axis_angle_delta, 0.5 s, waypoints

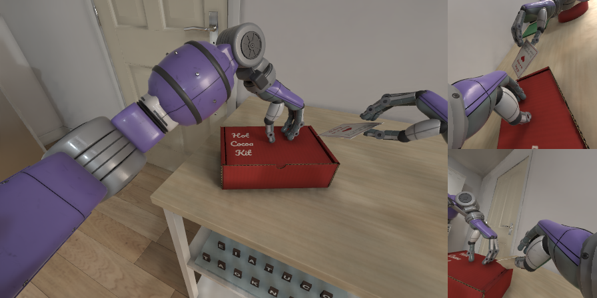R 610 -233 912, 48 66 -57, 68 13 72, 17, tips 15 31 124, 21 63 125, 4 63 125, -13 63 121. L 640 -71 850, -3 -3 -100, -41 91 -1, 33, tips 15 -24 125, 21 -70 125, 3 -73 126, -13 -71 122. Base. Camera 230 12 1104, 80 11 -60, 13 -99 0

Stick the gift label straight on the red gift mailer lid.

right position: 3.7 -4.3 0.9; rotation: -0.91 -0.23 0.34 14.0; gripper: 1.8; thumb: 0.1 -0.1 0.0; middle: 0.0 -0.1 0.0; ring: 0.0 0.0 0.0
left position: -4.7 -0.7 -0.6; rotation: 0.42 0.89 -0.18 0.9; gripper: 3.2; thumb: 0.0 0.0 0.0; index: 0.0 0.0 0.1; middle: 0.1 0.3 0.0; ring: 0.0 0.0 0.0
base: 0.0 0.0 0.0
